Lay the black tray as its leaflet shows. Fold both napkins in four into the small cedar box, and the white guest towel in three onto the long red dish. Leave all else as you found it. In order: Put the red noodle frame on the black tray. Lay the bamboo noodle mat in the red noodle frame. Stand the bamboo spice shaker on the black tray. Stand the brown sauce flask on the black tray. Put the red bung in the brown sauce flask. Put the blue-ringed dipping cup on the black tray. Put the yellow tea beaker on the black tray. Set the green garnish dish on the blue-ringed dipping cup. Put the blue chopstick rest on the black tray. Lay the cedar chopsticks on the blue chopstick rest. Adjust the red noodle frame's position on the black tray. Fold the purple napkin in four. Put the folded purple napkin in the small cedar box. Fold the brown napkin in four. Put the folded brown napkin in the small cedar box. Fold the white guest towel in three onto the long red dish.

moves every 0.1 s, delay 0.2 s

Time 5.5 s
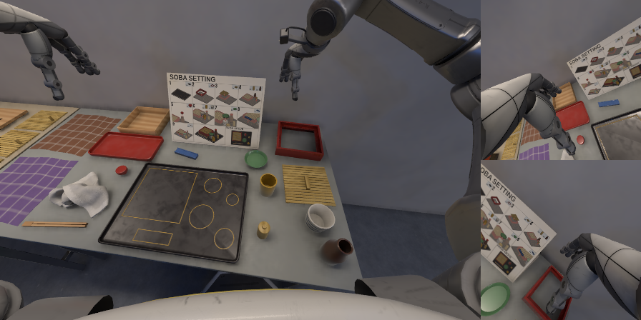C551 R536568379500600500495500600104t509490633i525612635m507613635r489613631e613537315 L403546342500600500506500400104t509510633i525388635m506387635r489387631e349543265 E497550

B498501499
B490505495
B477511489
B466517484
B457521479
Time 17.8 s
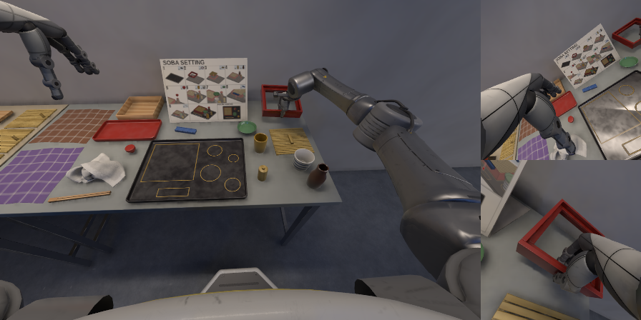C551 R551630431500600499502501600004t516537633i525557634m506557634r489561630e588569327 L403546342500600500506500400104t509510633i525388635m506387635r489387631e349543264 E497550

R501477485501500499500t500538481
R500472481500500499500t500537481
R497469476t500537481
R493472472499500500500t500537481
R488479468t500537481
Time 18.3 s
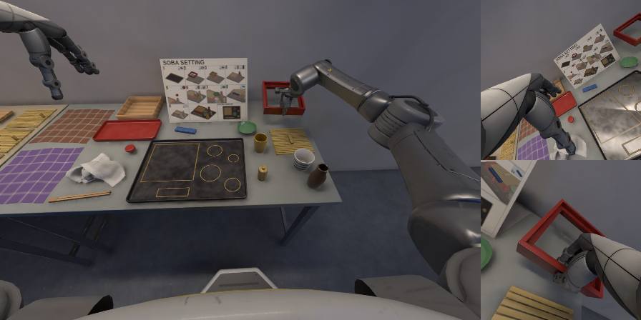C551 R551622425501600500502500600004t516537633i525557634m505557634r489561630e596564324 L403546342500600500506500400104t509510633i525388635m506387635r489387631e349543264 E497550

R483486466499499500500t500537481
R480492465498499499500t500537481
R478496465t499537481
R477498465t499537481
R477498465t499537481e499505500
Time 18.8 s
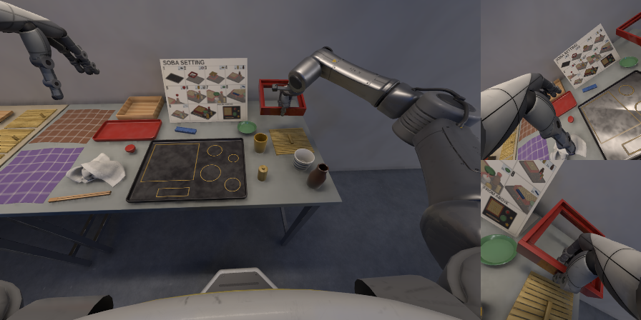C551 R543612408502600498502502600004t516537633i525557634m505557634r489561630e604559321 L403546342500600500506500400104t509510633i525388635m506387635r489387631e349543264 E497550

R478498466499499500500t499537481e496504502
R477498466t499537481
R475498467499499500500t499537481i495477488r500495498
R472498469498500500500t499537482
R470499471t498537481i495477488
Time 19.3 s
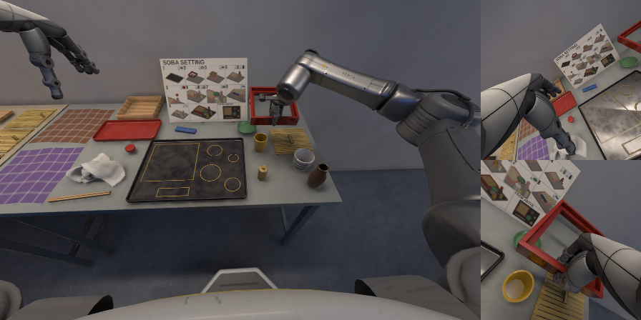C551 R531612390502600497501503600004t516537633i525557634m505557634r489561630e606559320 L403546342500600500506500400104t509510633i525388635m506387635r489387631e349542265 E497550

R468500474499499499500t498537481
R466501476t498537481
R465501479t498537481
R464501481499500500500t498537481
R464501483t498537481
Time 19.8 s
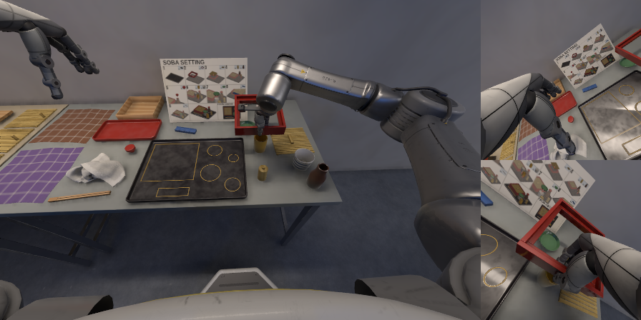C551 R515612375503600495501505600004t516537633i525557634m505557634r489560630e597559325 L403546342500600500506500400104t509510633i525388635m506387635r489387631e349543265 E497550

R464501484499499500500t498537481e468508510
R463501484t497537481
R464501484t497537481
R464502484t497537481
R464501484500499501500t497537481
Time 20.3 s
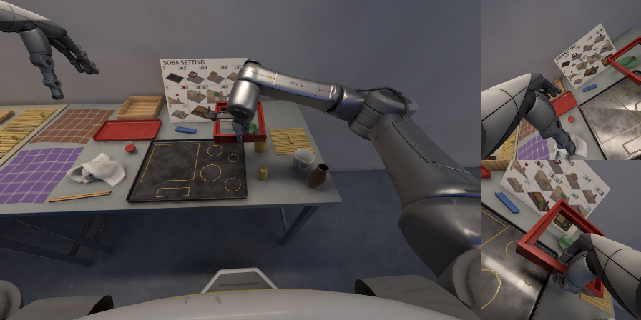C551 R495614366503600492500508600004t516537633i525557634m505557634r489560630e580562331 L403546342500600500506500400104t509510633i525388635m506387635r489387631e349543265 E497550

R464501483t497537481
R464501484500500500500t497537481e462507502
R463502484500500500500t497537481e463506501
R463502484t496537481e464503500
R464501484500499501500t496537481e463503498
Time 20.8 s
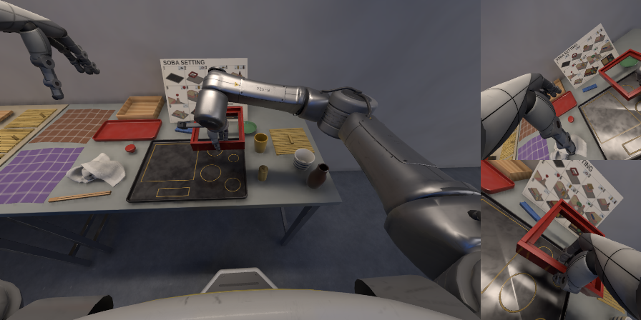C551 R474616357503600491499509600004t516537633i525557634m505557634r489560630e561564333 L403546342500600500506500400104t509510633i525388635m506387635r489387631e349543265 E497550

R464500484t496537481i495477487m501492496e464500497
R464501484t496537481e461493496
R464502483500500500500t496537482e461489495
R464502484t496537482m499493497
R464504485500499501500t496537481
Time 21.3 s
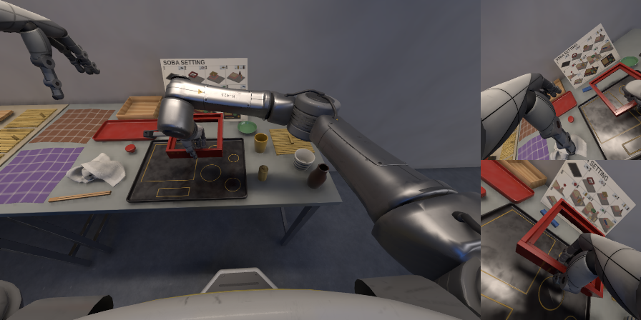C551 R454618349503599490498510599004t516537633i525557634m507557634r489560630e540563332 L403546342500600500506500400104t509510633i525388635m506387635r489387631e349543265 E497550

R466508486t496537481
R469515488t496537482
R473521490t495537482
R478524492t495537482r500495498e474504488
R483522494t495537482e477496490
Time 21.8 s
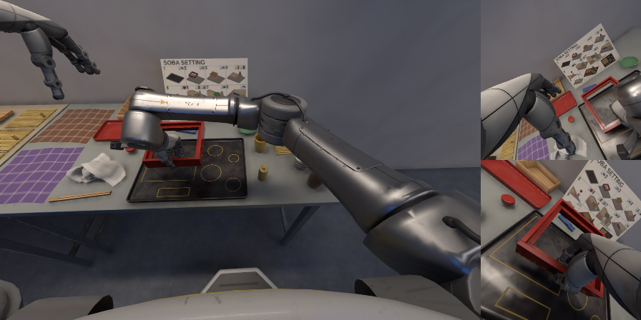C551 R434623341504599488498512599004t516537633i525556634m507557634r489560630e521563327 L403546342500600500506500400104t509510633i525388635m506387635r489387631e350543265 E497550

R488516496t495537482e481493492
R493510497t495537482e486495494
R498504499t495537482e493497497
Rt495537482
Rt495537482
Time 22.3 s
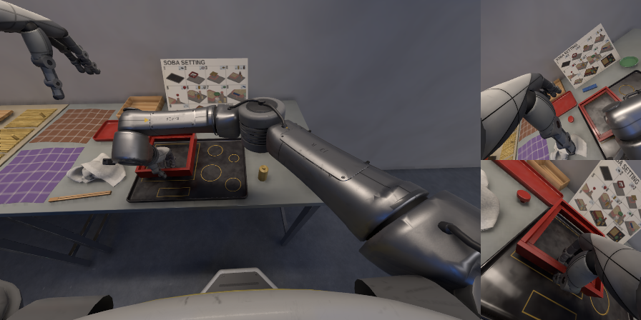C551 R425634339504599488498512599004t516537633i525557634m507557634r489560630e510562322 L404546342500600500506500400104t509510633i525388635m506387635r489387631e350543265 E497550

Rt495537482
Rt495537482
Rt495537482
R501500499500500500500t495537482
R502504499499500500500t495537482e495501498
R502506499499501500500t495537482e495498498
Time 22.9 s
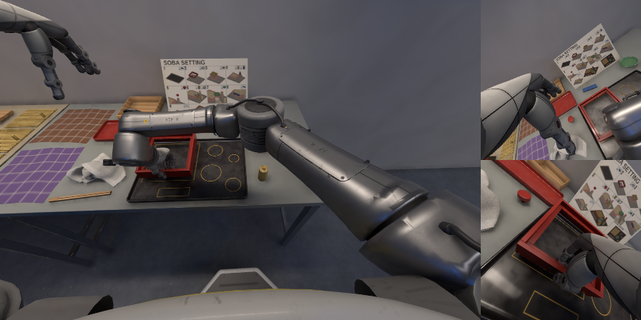C551 R425634339503599488498512599004t516537633i525556634m507557634r489560630e510562322 L404546342500600500506500400104t509510633i525388635m506387635r489387631e350543265 E497550

R501505499499501500500t495537482r501495498e496497498
R501502499499500500500t495537482e496500498
Rt495537482e499499499
Rt495537482
Rt495537481
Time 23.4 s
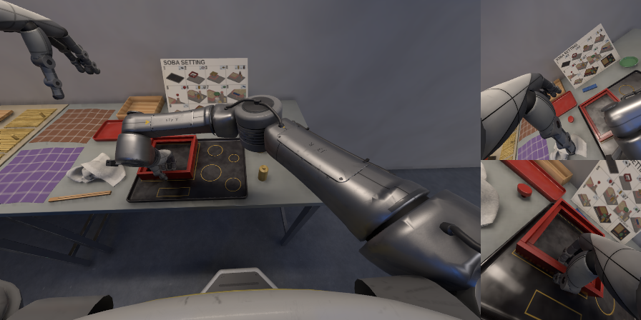C551 R425638339504599485499515599004t516537633i525557634m507557634r489560630e509561321 L404546342500600500506500400104t509510633i525388635m506387635r489387631e350543265 E497550

Rt495537481
R501499499t495537482i495478488
R501500499t495537482
R501501499t495537481
R501501499t495537481
R501501499t495537481
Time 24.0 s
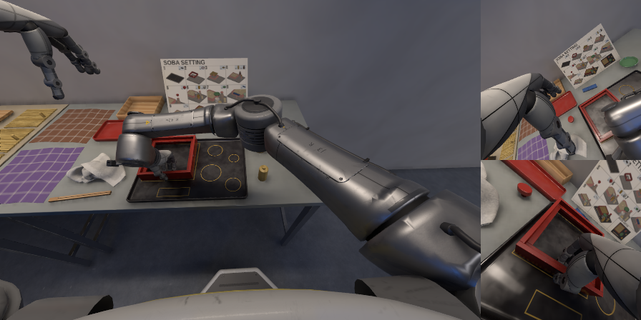C551 R425638339503599485498515599004t516537633i525556634m507557634r490560630e509561321 L404546342500600500506500400104t509510633i525388635m506387635r489387631e350543265 E497550

R501500499t495537481
R501501499t495537482i495479489
R501502499t495537482
R501503499t495537482
R501498499t495537482i496478488
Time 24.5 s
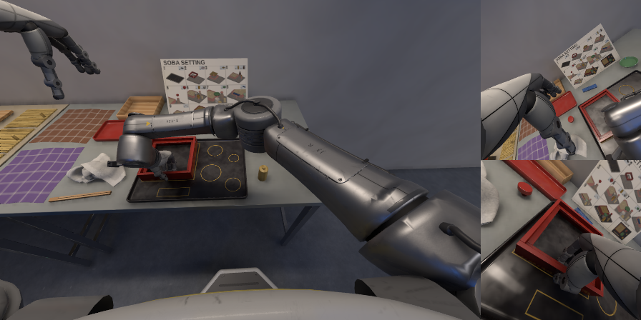C551 R425639339503599485498515599004t516537633i524556634m507557634r490560630e509562321 L404546342500600500506500400104t509510633i525388635m506387635r489387631e350543265 E497550

Rt495537482
Rt495537482
Rt495537481r499495498
Rt495537481
Rt495537481
R501499499t499531487i496481491m500494498
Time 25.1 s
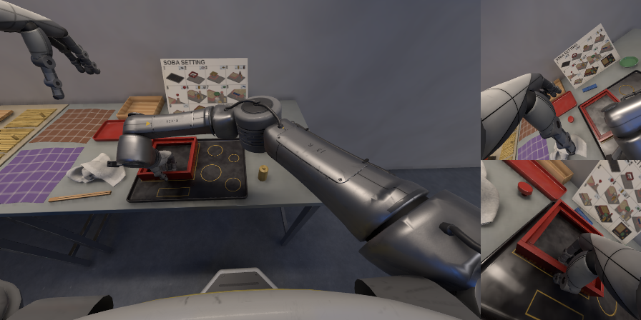C551 R425639339503599485498515599004t516537633i524556634m507557634r489559630e509562321 L404546342500600500506500400104t509510633i525388635m506387635r489387631e350543265 E497550

Rt497514495i499492496m500498499r500498499
Rt500500499i499500500m499500500r500501500
Rt500500499i499501500m500501500
Ri499501500m500501500r500501500
Rt500501500i500501500m500501500r500501500
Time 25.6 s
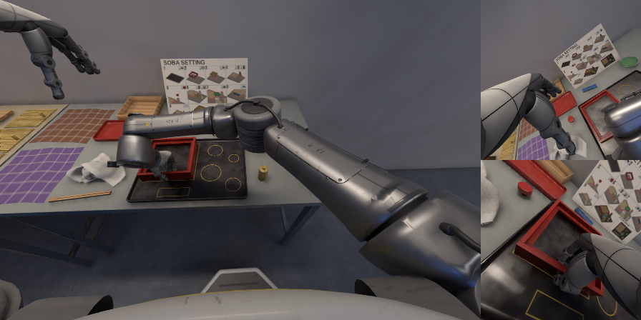C551 R425639339503599485498515599007t516534633i525557634m506558635r489560630e509562321 L404546342500600500506500400104t509510633i525388635m506387635r489387631e350543265 E497550

Rt500499500i500502500m500502500r500502500
Rt499495500i500508500m500508500r500507500
Rt498491501i500515501m500513501r500512500
Rt498490501i500515501m500514500r500513501
Rt498491501i500516501m500513500r500512501
Rt498491500i500519501m500514500r500510501
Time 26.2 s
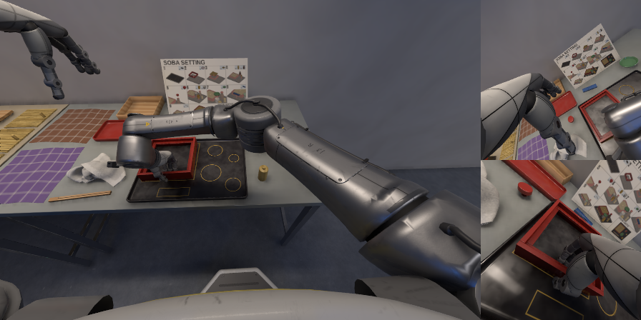C551 R425639339503599485498515599021t515529633i524565634m507567635r488568630e509562321 L404546342500600500506500400104t509510633i525388635m506387635r489387631e350543265 E497550

Rt499493500i500520501r500508500
Rt499496500i501518501m500508501
Rt500499501i501515501
R502502500499500500500t500501500
Rt500501500i501511500m500501500
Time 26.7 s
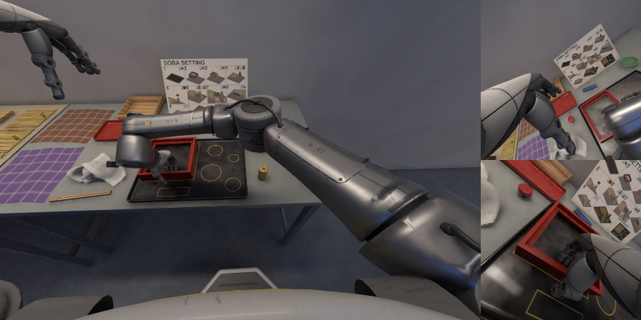C551 R425638339503599486498514599051t513516634i524583634m507585635r488584631e509561322 L403546342500600500506500400104t509510633i525388635m506387635r489387631e350543266 E497550

Ri501510500
Ri501510501
Ri501509501m500499500
hold
R501503500500501500500i501508501
R501503500501500500500m500499500
R502502499502500500500i501508501
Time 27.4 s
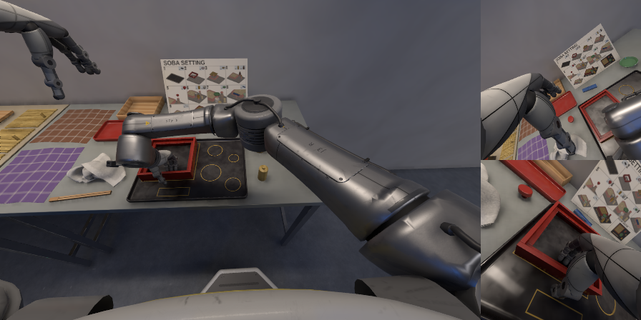C551 R425638339503599486498514599053t513517634i525587635m507586635r488585631e509561322 L403546343500600500506500400104t509510633i525388635m506387635r489387631e350543266 E497550

R502502499504500501500
R501501499505499501500i501506500
R501500499505499501500i501504500
R501499498503500501500i500499500
R502498498502500501500i499494499
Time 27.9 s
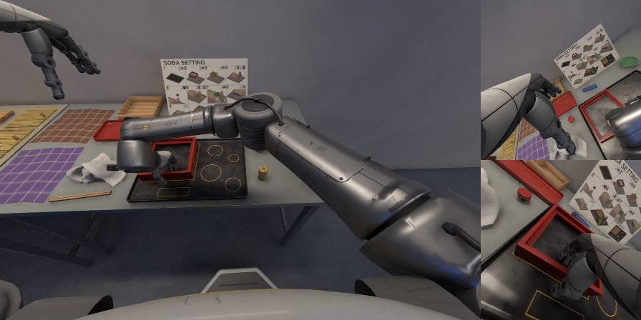C551 R425638339501600493497507600055t513517634i526592636m507585635r488585631e509560322 L403546342500600500506500400104t509510633i525388635m506387635r489387631e350543266 E497550

R502499498502500501500i499493499
hold
R501499499
Ri500499500
hold
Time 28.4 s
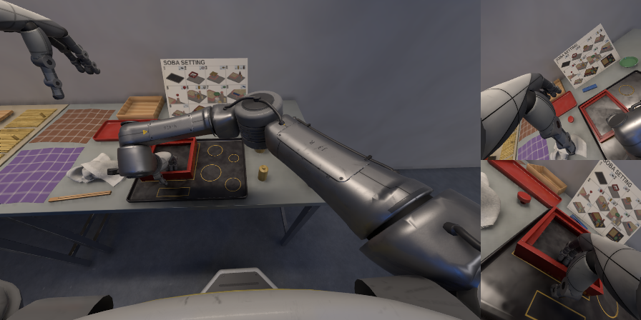C551 R425638339500600497497503600052t513517634i525585635m507585635r488585631e509559322 L404546342500600500506500400104t509510633i525388635m506387635r489387631e350543265 E497550

hold
R501493499
R501486499
R502479499
R503474500
R507470502500497500500
R511468503500493500500
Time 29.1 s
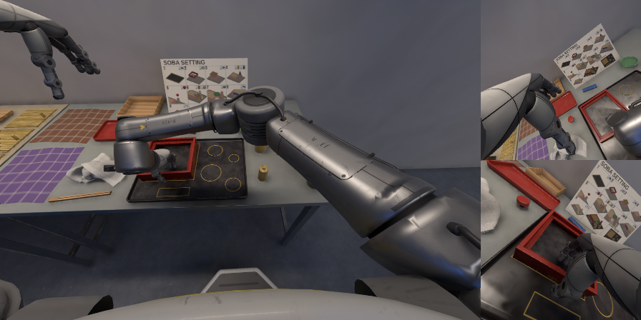C551 R425633339499600497497503600052t513517634i525585635m507585635r488585631e510556323 L404546342500600500506500400104t509510633i525388635m506387635r489387631e350543265 E497550

R514469504501492500500
R516469505501491500500e521483510
R517470506501491499500e524485509
R517470506501491499500
R515472504500492500500
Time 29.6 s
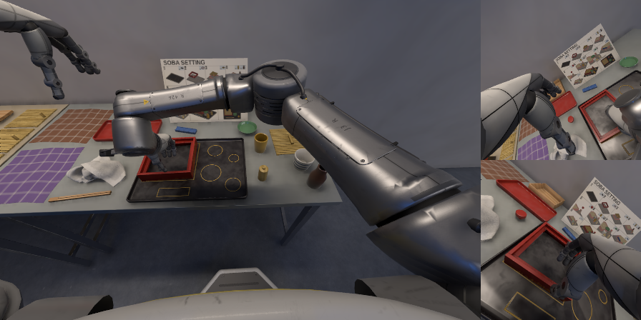C551 R431617341499600498485502599052t513517634i525585635m507585635r488585631e519545328 L404546342500600500506500400104t509510633i525388635m506387635r489387631e350543265 E497550

R514475503500493500500
R511481503500494500500
R508486502500496500500
R505492501500498500500
hold
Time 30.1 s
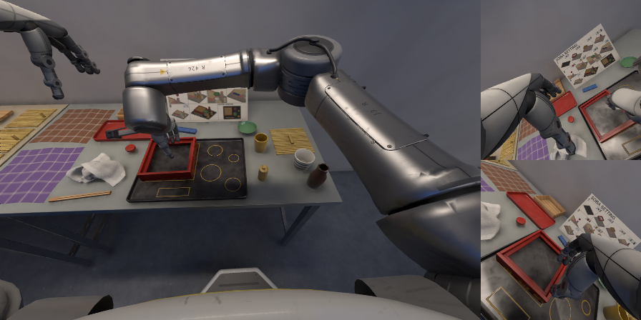C551 R438603344500600500471500596052t513517634i525585635m507585635r488585631e531537331 L403546342500600500506500400104t509510633i525388635m506387635r489387631e350543265 E497550

hold
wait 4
R501500499
hold
hold
hold
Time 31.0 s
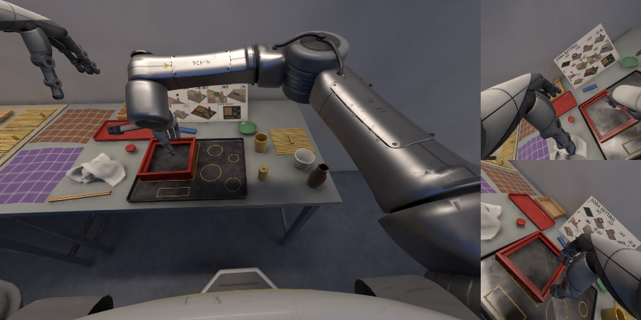C551 R439601344500600500470500595052t513517634i525585635m507585635r488585631e533536331 L403546342500600500506500400104t509510633i525388635m506387635r489387631e350543265 E497550

R502499500
R504499501499503501500
R506500503497507503500
R509502506494512505500e507504502
R513503510492517507500e508501502
R516504514490522509500e513503503
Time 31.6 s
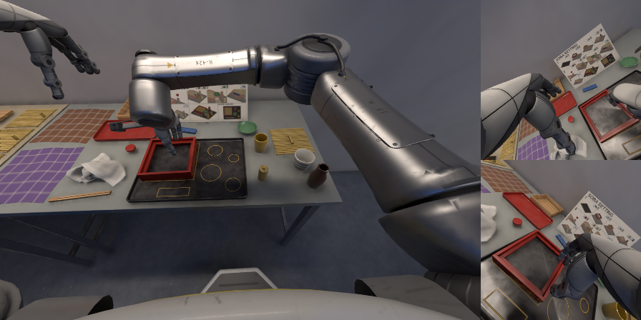C551 R440602346497600496477503597052t513517634i525585635m507585635r488585631e534536332 L403546342500600500506500400104t509510633i525388635m506387635r489387631e350543265 E497550

R520504516488528511500e516503503
R524504519486533512500e518503503
R527504523485537512500e521504503
R531504526484542513500e523505503
R535504527484547513500e524507503
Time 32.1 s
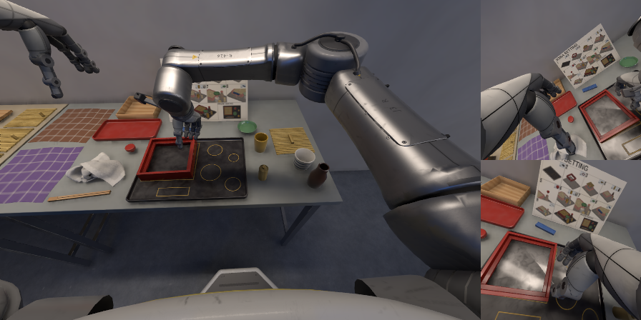C551 R449604354472594482525525594052t513517634i525585635m507585635r488585631e542536333 L403545342500600500506500400104t509510633i525388635m506387635r489387631e350542265 E497550

R540504529483551513500e527506502
R544504532483555513500e528506501
R549505532483558512500e529508500
R553504531482559511500e529506499
R557504530481561510500e529506498
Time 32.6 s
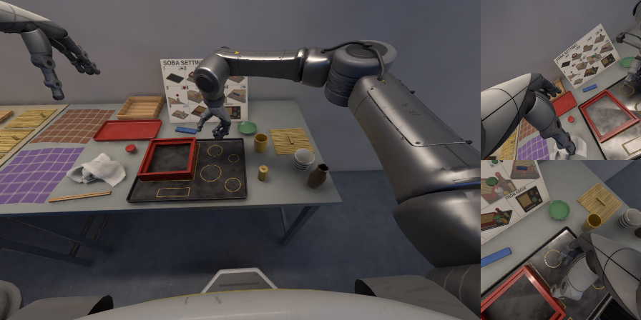C551 R469607372438578500576560525052t513517634i525585635m507585635r488585631e558540334 L403546342500600500506500400104t509510633i525388635m506387635r489387631e349543265 E497550

R560503527481563508500e530506496
R562503523481563507500e531508495
R563503520480561506500e531507493
R563501516479560506500e529507493
R560500512479558505500e527505492
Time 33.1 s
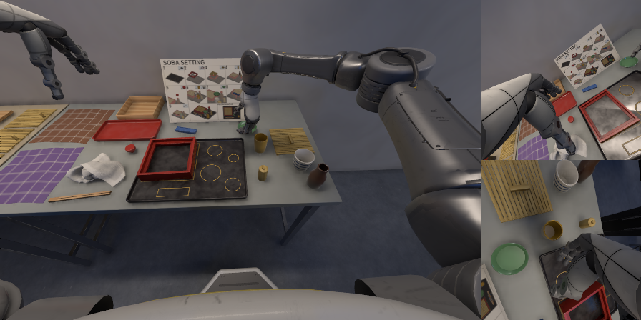C551 R501609389453577544532561427052t513517634i525585635m507585635r488585631e576542332 L403546342500600500506500400104t509510633i525388635m506387635r489387631e349543265 E497550

R557499509480555504500
R554497507480552504500
R550495504480548505500
R546495502481544504500e520504491
R540494502483539504500e516500492
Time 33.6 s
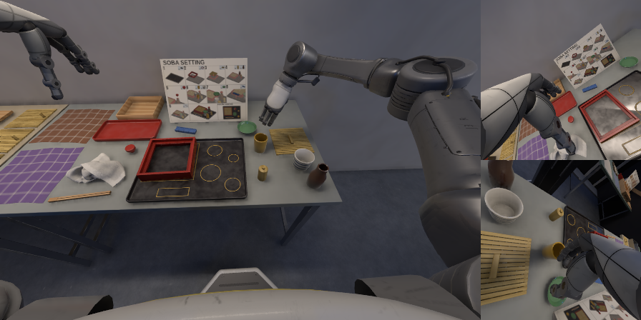C551 R533609395494593537439526425052t513517634i525585635m507585635r488585631e593544327 L403546342500600500506500400104t509510633i525388635m506387635r489387631e349543264 E497550

R535494502485534504500
R530494501487529504500
R525494500489523504500
R519495499491518503500
R514495500494513502500
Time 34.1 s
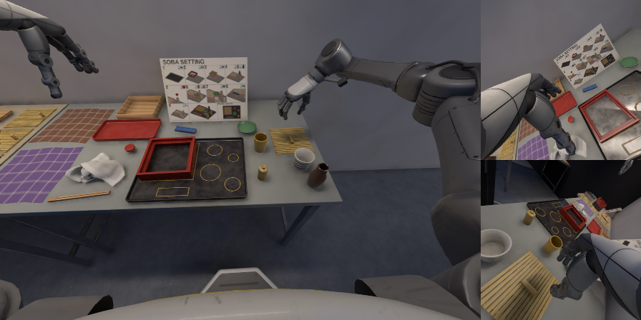C551 R553606395502600508403504475052t513517634i525585635m507585635r488585631e603544322 L403545342500600500506500400104t509510633i525388635m506387635r489387631e349542265 E497550

R508497499497507501500
hold
hold
R500499499500500500500
R500499499
R500500499t500501500i500499500m500499500r500499500
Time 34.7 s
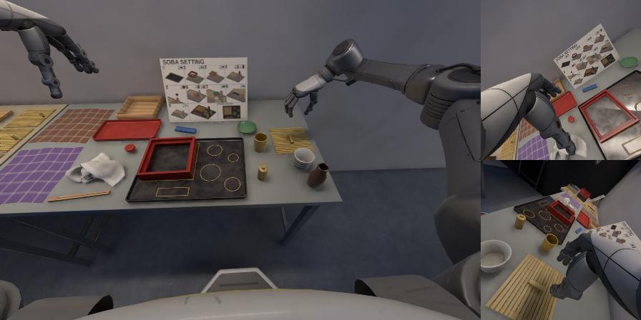C551 R558604395500600500400500491052t513517634i525585635m507585635r488585631e607545320 L403545342500600500506500400104t509510633i525388635m506387635r489387631e349542265 E497550

R500505498t501505500i500495500m500495500r500495500
R500512498
R500523499t500505500i500498500m500499500r500497500
R500533499t501516497i499492499m500496499
R500537499t499500500i500499500m500499500
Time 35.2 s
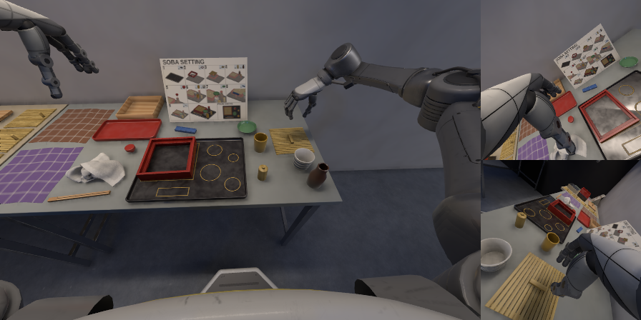C551 R558608395500600500400500491043t514521634i525581635m507580635r488580631e606547320 L403545342500600500506500400104t509510633i525388635m506387635r489387631e349542265 E497550

R500536499
R499529498
R500519498
R500508498
hold
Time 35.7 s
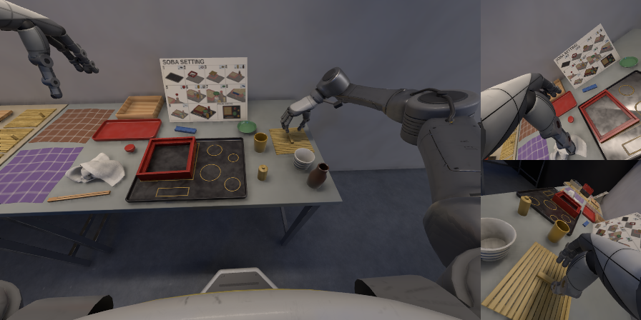C551 R558626395500600499400500491041t514522634i525579635m507579635r488580631e604557321 L403545342500600500506500400104t509510633i525388635m506387635r489387631e349542265 E497550

hold
R500499499
hold
R500500499t500503500i500498500m500497500r500497500
R501502499t501505500i500496500m500495500r500495500
R501506498i500496500r500495500
R501511499500500501500i500499500m500499500
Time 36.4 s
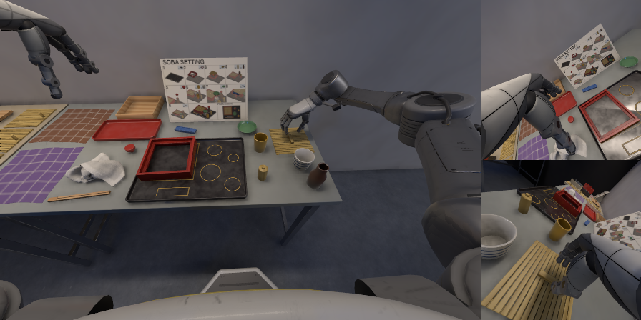C551 R558628395500600500400500491040t514522634i525579635m507579635r488579631e604559321 L403545342500600500506500400104t509510633i525388635m506387635r489387631e349542265 E497550

R501514499t501515497i499492499m500496499
R501515499t500501500i500498500m500499500
R500513499501500501500t500508498i500495499m500497499
R500509499t499494501i500502501m500501501
R501505498i500502501
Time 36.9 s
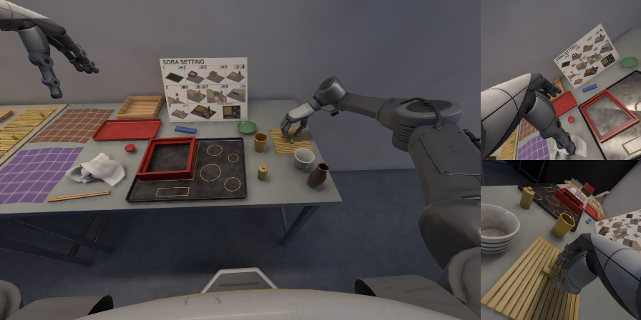C551 R558635395499600500400499491022t516534633i524571635m507573635r489575631e602563321 L403545342500600500506500400104t509510633i525388635m506387635r489387631e349542265 E497550

hold
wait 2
R500499499
hold
R500500499
R500501499
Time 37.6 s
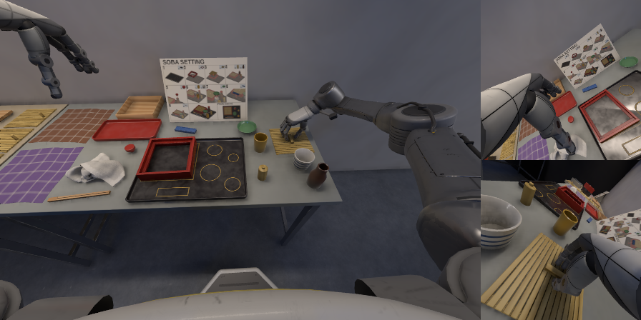C551 R558638395498600500400498491029t515528634i525573636m507573636r489574631e602565321 L403545342500600500506500400104t509510633i525388635m506387635r489387631e349542265 E497550

R500502498
R500502498
R500502498
R500503499499499500500
R500504499
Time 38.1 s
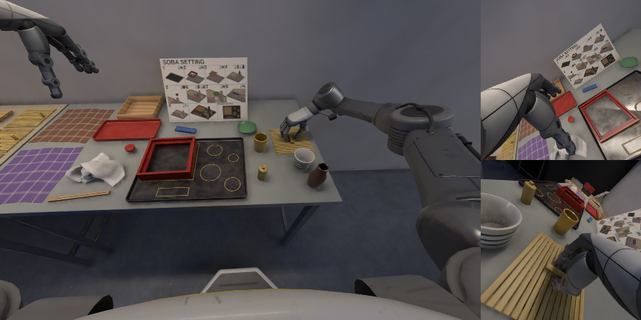C551 R558638396498600500400498491029t515528634i525573636m507573636r489574631e602566321 L403545342500600500506500400104t509510633i525388635m506387635r489387631e349542265 E497550

R500499498500500500500t500499501
hold
hold
hold
hold
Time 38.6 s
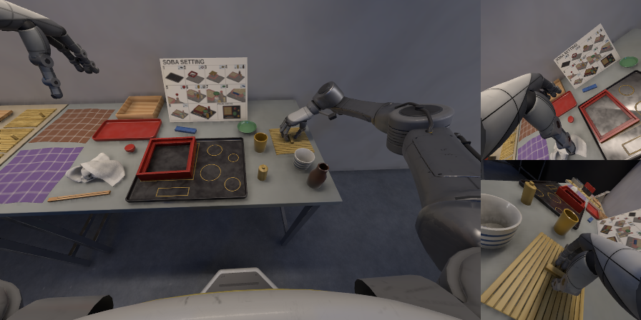C551 R558638395499600500400499491029t515528635i525573636m507573636r489574631e601566322 L403546342500600500506500400104t509510633i525388635m506387635r489387631e349542265 E497550

R500500499
Rt501505500i500496500m500496500r500497500
Rt501506500i500494500m500494500r500495500
Rt501507500i500494500m500494500r500495500
Rt501507500i500494500m500494500r500495500
Rt501507500i500494500m500494500r500495500
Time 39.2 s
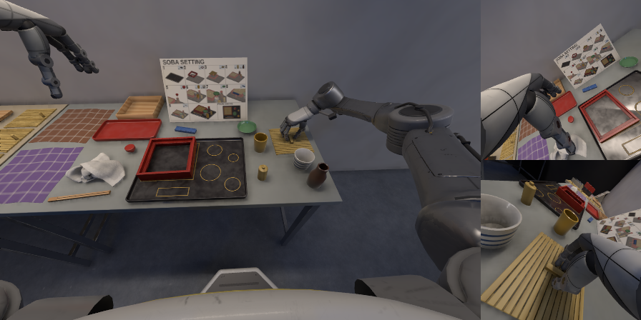C551 R558638396499600500400499491023t515530635i525570636m507570636r489572631e601566322 L403545342500600500506500400104t509510633i525388635m506387635r489387631e349542265 E497550

Rt501507499i500499499m500499499r500495500
Rt501507499r500495500
Rt501506498i500495499m500497499r500494500
Rt501513496i499489498m500494499r500498499
Rt502520493i498486496m499492498r500495498
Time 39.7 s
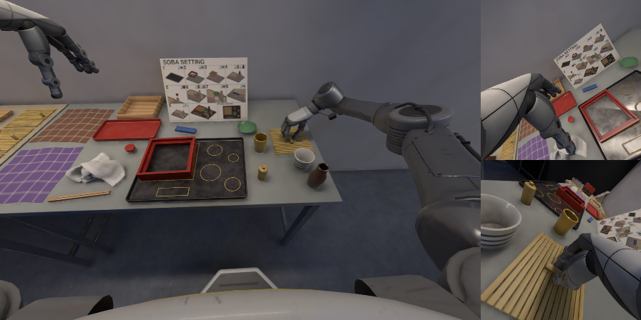C551 R558638396499600500400499491012t516537635i525566635m507566635r489564632e601566322 L403545342500600500506500400104t509510633i525388635m506387635r489387631e349542265 E497550

Rt502523491i498487495
Rt502524491i498487495r500497499
Rt502523491m500494497
Rt502523491
Rt502523491
R500498499t502523491
R501496498t502523491
R501493498t502523491
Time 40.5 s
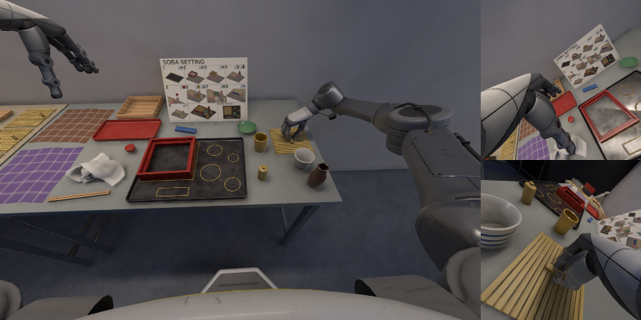C551 R558638396498600500400498491008t516538634i525563636m506563635r488563631e601566322 L403545342500600500506500400104t509510633i525388635m506387635r489387631e349542265 E497550

R500489499t502523491
R500486499t502523491
R500486498t502523491
R501488498t502522491
R501491499t502522491r500497499
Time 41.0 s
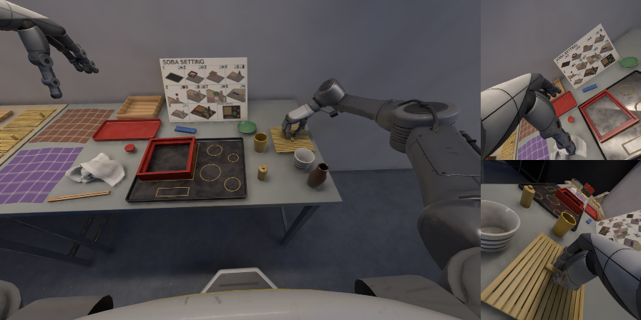C551 R558634395499600500400499491008t516538634i525563636m506563635r488563631e602563321 L403545342500600500506500400104t509510633i525388635m506387635r489387631e349542265 E497550

R500494499t502522492
Rt502522492
Rt501522492
Rt501523492
Rt501522492
